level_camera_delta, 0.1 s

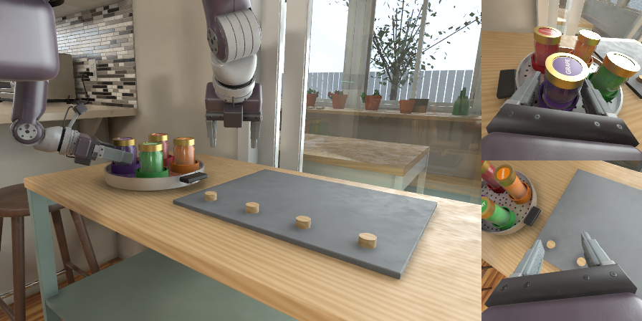R -13 98 637, -1 77 63, 100 1 0, 70. L -307 178 848, 83 32 46, 49 -1 -87, 76. Base. Camera 245, 0 22 98, 100 -2 0

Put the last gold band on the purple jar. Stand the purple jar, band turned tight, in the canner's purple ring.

R500500500500500500500 L496498498 B500500500
